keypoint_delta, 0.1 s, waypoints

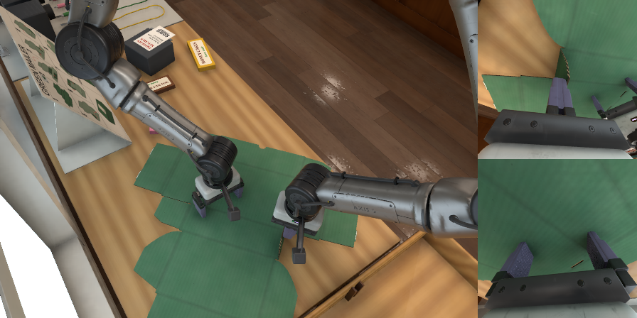R -34 843 500, 0 100 0, -84 0 -55, 94. L 128 779 389, -10 99 3, -95 -10 29, 0. Base. Camera 858, 2 80 60, 100 -2 0

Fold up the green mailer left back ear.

R500509500504500503496499497 L488504504492498502492499502 B500500500
